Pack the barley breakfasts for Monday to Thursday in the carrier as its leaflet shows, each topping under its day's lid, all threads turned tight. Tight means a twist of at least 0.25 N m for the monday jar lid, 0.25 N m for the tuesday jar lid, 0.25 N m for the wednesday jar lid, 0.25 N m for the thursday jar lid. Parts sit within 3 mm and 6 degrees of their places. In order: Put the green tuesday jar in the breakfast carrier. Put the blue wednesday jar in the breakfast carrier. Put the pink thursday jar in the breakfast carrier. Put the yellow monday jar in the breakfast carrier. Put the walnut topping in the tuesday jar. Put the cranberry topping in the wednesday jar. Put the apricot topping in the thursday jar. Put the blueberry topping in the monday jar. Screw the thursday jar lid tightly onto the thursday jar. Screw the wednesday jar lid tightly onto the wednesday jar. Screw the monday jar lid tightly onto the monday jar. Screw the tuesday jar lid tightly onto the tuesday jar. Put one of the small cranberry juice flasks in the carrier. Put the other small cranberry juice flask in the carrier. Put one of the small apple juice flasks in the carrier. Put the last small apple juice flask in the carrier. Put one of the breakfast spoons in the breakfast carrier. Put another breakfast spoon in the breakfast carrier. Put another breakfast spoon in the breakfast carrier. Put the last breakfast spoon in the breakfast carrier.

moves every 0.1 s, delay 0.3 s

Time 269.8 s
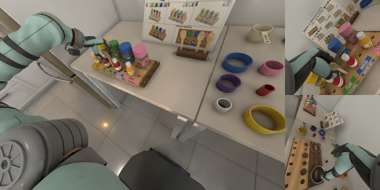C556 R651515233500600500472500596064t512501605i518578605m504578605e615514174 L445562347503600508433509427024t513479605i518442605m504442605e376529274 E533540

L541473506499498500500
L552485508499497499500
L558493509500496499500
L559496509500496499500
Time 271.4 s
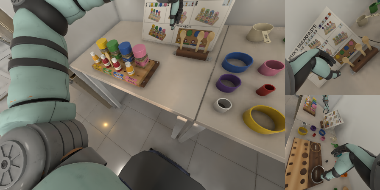C556 R650515232500600500472500596064t512501605i518578605m504578605e614514174 L525549359503600505446506416025t513479605i517442605m504442605e438511319 E533540

L502499501
L500499500
hold
hold
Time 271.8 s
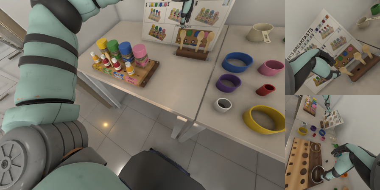C556 R650515232500600500472500596064t512501605i518578605m504578605e614514174 L532550360503600505448506415025t513479605i517442605m504442605e445512320 E533540

L499506501
L499514502e504505502
L499518501
L499520500
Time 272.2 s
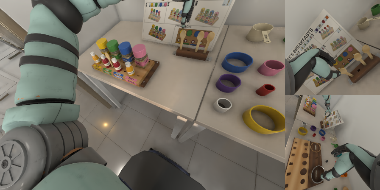C556 R650515232500600500472500596064t512501605i518578605m504578605e614514174 L533551361504600506448507415025t513479605i517442605m504442605e446512320 E533540

L498516500
L498510499
L498504499
hold
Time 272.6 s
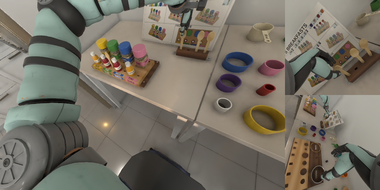C556 R650515232500600500472500596064t512501605i518578605m504578605e614514174 L533559361503600506448507415025t513479605i517442605m504442605e446514321 E533540

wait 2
Lt500494500i500505500m500505500
hold
Lt500494500i500505500m500505500
Lt500495500i500505500m500505500
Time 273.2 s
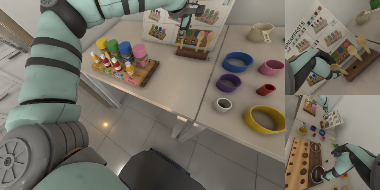C556 R650515232500600500472500596064t512501605i518578605m504578605e614514174 L533561361504600506448507415024t513479605i517442605m504442605e446515322 E533540

Lt500495500i500505500m500505500
Lt500495500i500505500m500505500
Lt500495500i500506500m500505500
Lt500495500i500506500m500505500
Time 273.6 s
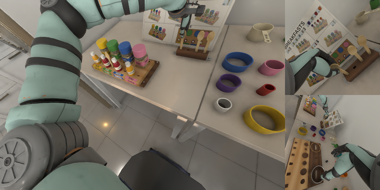C556 R650515232500600500472500596064t512501605i518578605m504578605e614514174 L533561361504600506448507415011t513472605i517449605m504449605e446515322 E533540

Li500506500m500505500
Lt500496499i500503499m500501500
L499499500t500492497i500504498m500501499
Li500503498
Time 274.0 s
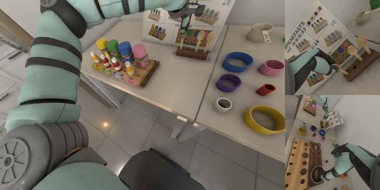C556 R650515232500600500472500596064t512501605i518578605m504578605e614514174 L533561361504600506448507415002t513468605i517454606m504454606e446515322 E533540

Li500502499
Lt501492497i500501499m500501499
hold
hold
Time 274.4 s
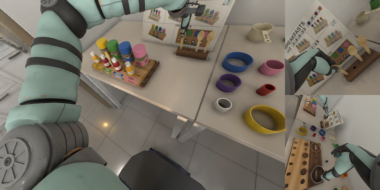C556 R650515232500600500472500596064t512501605i518578605m504578605e614514174 L533561361504600506448507415001t512469605i518457606m504454606e446515322 E533540

hold
L498498499500495500500
L498497499500491500500
L499494499500493500500
L499491500
L499488500
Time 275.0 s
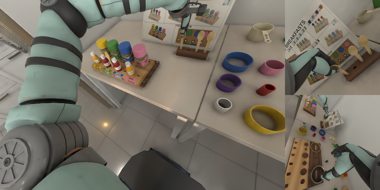C556 R650515232500600500472500596064t512501605i518578605m504578605e614514174 L533561361503600506450507413001t512469605i518457606m504454605e446515321 E533540

L498485499t502492498i500501499
L498484499
L499484499
L499488500
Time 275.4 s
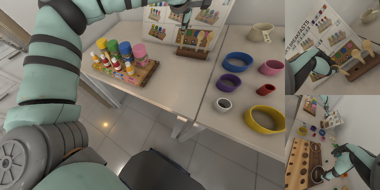C556 R650515232500600500472500596064t512501605i518578605m504578605e614514174 L533558361503600506456506411001t512469605i518457606m504454605e448513321 E533540

L499492500
L498495499
L498497499
hold
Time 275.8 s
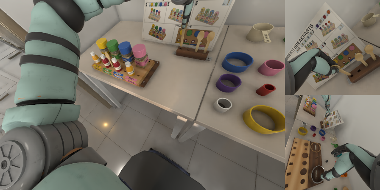C556 R650515232500600500472500596064t512501605i518578605m504578605e614514174 L533552361503600506456506411001t512469605i518457606m504454605e448511320 E533540

hold
L491488500
L481477501t503492498i500501499
L466474502
L453474503
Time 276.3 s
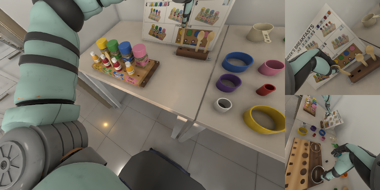C556 R650515232500600500472500596064t512501605i518578605m504578605e614514174 L533552361503600506456507411001t512469605i518457606m504454605e448511320 E533540

L447474503500499500500e461494491
L447475503e462496489
L447475503e463500488
L446476503499499500500e466502488
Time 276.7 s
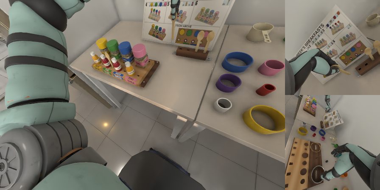C556 R650515232500600500472500596064t512501605i518578605m504578605e614514174 L519541362503600506456507411001t513469605i518457606m504454605e435508318 E533540

L445478502e466504486
L444480500
L444484497500499501500
L444486495
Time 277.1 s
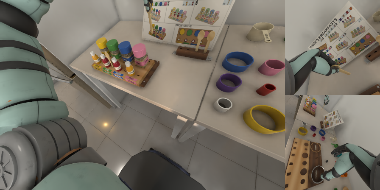C556 R650514232500600500472500596064t512501605i518578605m504578605e614514174 L496531364504600506457507410001t513469605i518457606m504454605e417507312 E533540

L443491493
L443496490499499500500
L443501487
L444506484500499501500
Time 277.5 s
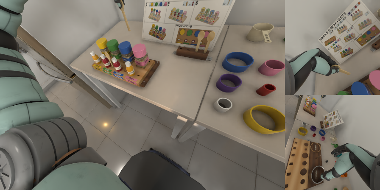C556 R650514232500600500472500596064t512501605i518578605m504578605e614514174 L472524363503600507458508410001t513469605i518457606m504454605e401511304 E533540

L447513482
L450519482499499501500e475524469
L455528483e479526470
L462535486
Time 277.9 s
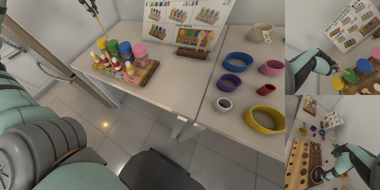C556 R650514232500600500472500596064t512501605i518578605m504578605e614514174 L447525358504600507459508409001t513469605i518457606m504454605e387519291 E533540

L474536490499499500500
L485534494
L493526497e496511490
L498517498e499507497
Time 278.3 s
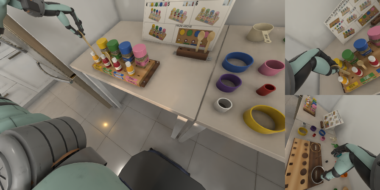C556 R650514232500600500472500596064t512501605i518578605m504578605e615514174 L430535351503600507460508409001t513469605i518457606m504454605e376531276 E533540

L499510499e500505500
L499504499e500501500
L499501499
hold
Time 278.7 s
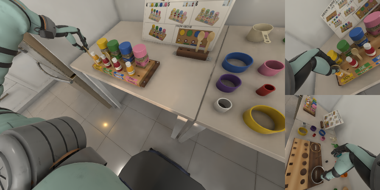C556 R650515233500600500472500596064t512501605i518578605m504578605e615514174 L424549350503600506460507408001t513469605i518457606m504454605e374537270 E533540

hold
L503500505499501500500
L505502511499502501500
L506503515498503501500
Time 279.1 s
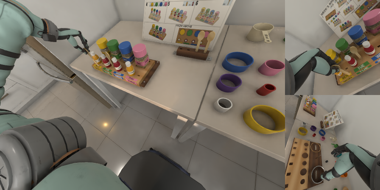C556 R650514232500600500472500596064t512501605i518578605m504578605e615514174 L424551349503600506460507408001t513469605i518457606m504454605e374537269 E533540

L506502515498503501500
L505501511499502501500
L503501507499501501500
L502500504
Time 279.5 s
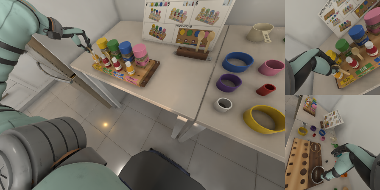C556 R650514233500600500472500596064t512501605i518578605m504578605e615514174 L426553354502600504458504409001t513469605i518456606m504454605e375534274 E533540

hold
L500498500501501500500
hold
L499498499500500500500
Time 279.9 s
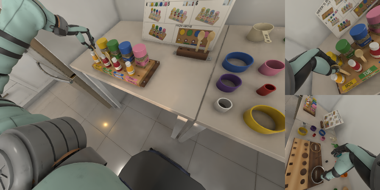C556 R650514232500600500472500596064t512501605i518578605m504578605e615514174 L427554358501600501456502410001t513469605i518456606m504454605e377531278 E533540

hold
hold
L498499498500501499500
L498500497500501498500
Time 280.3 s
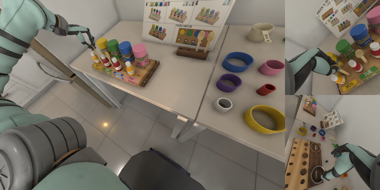C556 R650514232500600500472500596064t512501605i518578605m504578605e615514174 L428554358501600502455502411001t513469605i518456606m504454605e377532278 E533540

L498500497
L499501499
L500502501
L500502501t502492497i499502498m500501500e501502503
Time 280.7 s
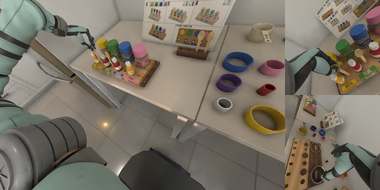C556 R650514232500600500472500596064t512501605i518578605m504578605e615514174 L427554357502600502455503411001t513469605i518456606m504454605e377532277 E533540

L499501500e500505502
L499502499e500502501
L499502499
L499502500
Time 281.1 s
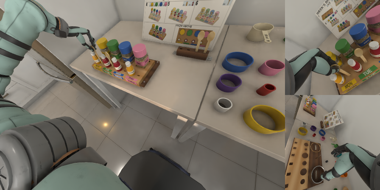C556 R650514232500600500472500596064t512501605i518578605m504578605e614514174 L427555358503600502454503411001t514468605i517456606m504454605e377533277 E533540

hold
hold
hold
L499495499
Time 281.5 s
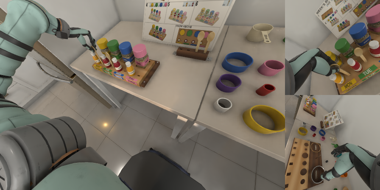C556 R650515233500600500472500596064t512501605i518578605m504578605e615514174 L427556358503600502454503411001t514469605i517456606m504454606e377534278 E533540

L498490498t500492498i500502498
L496488493
L495489486
L494493484
L494498486
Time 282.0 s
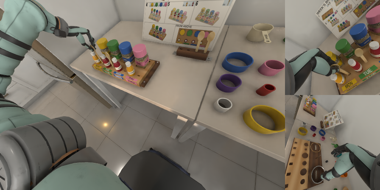C556 R650515233500600500472500596064t512501605i518578605m504578605e615514174 L427554358503600502454503411001t514469605i517456606m504454606e377533277 E533540

L496500490
L497500493
L498499496
L499499497
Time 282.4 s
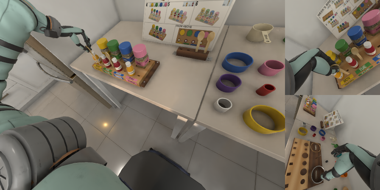C556 R650515232500600500472500596064t512501605i518578605m504578605e615514174 L425552352502600502455503411001t513469605i517456606m504454606e375535273 E533540

L499499498
hold
hold
L502500504500499500500
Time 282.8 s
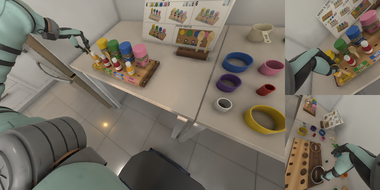C556 R650515233500600500472500596064t512501605i518578605m504578605e615514174 L424552350503600502454503411001t513469605i517456606m504454606e374536271 E533540

L504501510499498500500e504496512
L506502513498498499500
L506502513498498499500
L504502510499498500500
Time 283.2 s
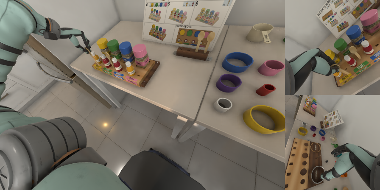C556 R650515233500600500472500596064t512501605i518578605m504578605e615514174 L425553352502600501455502411001t513469605i517456606m504454606e375535272 E533540

L503500506500498500500
L501499503
L500499501
hold
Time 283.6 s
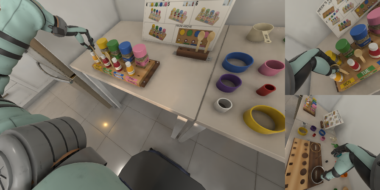C556 R650515233500600500472500596064t512501605i518578605m504578605e615514174 L427554357503600499458500409001t513469605i517456606m504454606e377532277 E533540

hold
Lt499492498i500502499m500502499
hold
hold
hold
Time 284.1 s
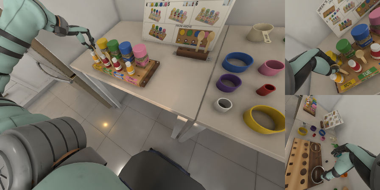C556 R650515233500600500472500596064t512501605i518578605m504578605e615514174 L427554358503600499459500409001t513469605i517456606m504454606e377532278 E533540

L499499498499500500500
L499500499
L499501500
L499502500
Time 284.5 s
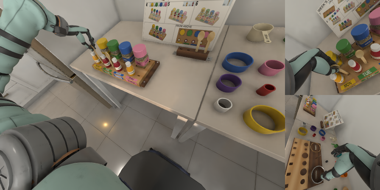C556 R650515233500600500472500596064t512501605i518578605m504578605e615514174 L427554358503600499459500409001t513469605i517456606m504454606e377532278 E533540

L499501500
L500501500
L500502500
L499501499
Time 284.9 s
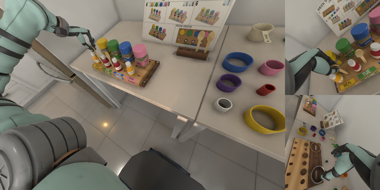C556 R650515233500600500472500596064t512501605i518578605m504578605e615514174 L427555358503600498459499409001t513469605i517456606m504454606e377532278 E533540

L499500499
hold
hold
L500502499500498500500
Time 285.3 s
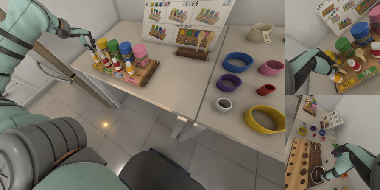C556 R650515233500600500472500596064t512501605i518578605m504578605e615514174 L427557358503600498459499409001t513469605i517456606m504454606e377532278 E533540

L499506498500497500500
L499507497500497500500
L499507498
L499505499500499500500
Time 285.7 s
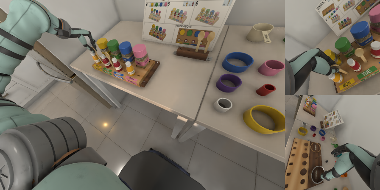C556 R650515233500600500472500596064t512501605i518578605m504578605e615514174 L427557358503600498460499408001t513469605i517456606m504454606e377532278 E533540

L499503499
Le500502501
L500500499
hold
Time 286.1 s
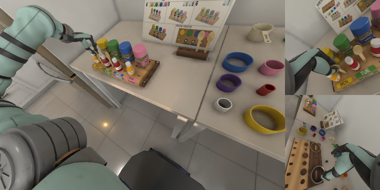C556 R650515233500600500472500596064t512501605i518578605m504578605e615514174 L427561358503600498463499407001t513469605i517456606m504453606e376532277 E533540

hold
hold
Lt500496499i500501500m500501500
Lt501500500i500499500m500501500
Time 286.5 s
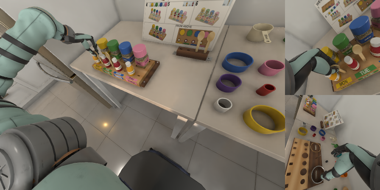C556 R650515233500600500472500596064t512501605i518578605m504578605e615514174 L427562358503600498463499407001t513469605i517456606m504454606e376533277 E533540

Lt500501500m500499500
Lt500502500i500498501m500498500
Lt500502500m500497500
Lt500502500i500496501m500496500
Lt500506499i499487500m500492499
Lt500509499i500487500m500490500
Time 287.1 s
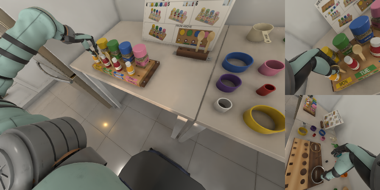C556 R650515233500600500472500596064t512501605i518578605m504578605e615514174 L427562358503600498463499407005t513471606i517455606m504452606e376533277 E533540

Lt500506499i500488500m500493500
Li501496499m500497500
hold
hold
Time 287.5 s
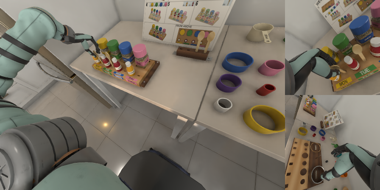C556 R650515233500600500472500596064t512501605i518578605m504578605e615514174 L427562358503600498463499407021t513478605i517444607m504443605e376533277 E533540

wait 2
L499491499
L499477499
L500462499
L500448499500501499500e507491514
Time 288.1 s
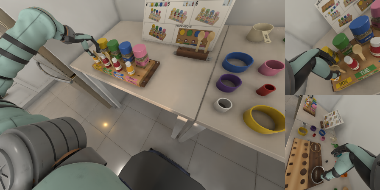C556 R650515233500600500472500596064t512501605i518578605m504578605e615514174 L427562358503600498463499407025t513479604i518442606m504442605e376533277 E533540

L504441496500501498500e509489517
L511441492500501498500e511484517
L522449485500502497500e512484517
L534463477500502497500
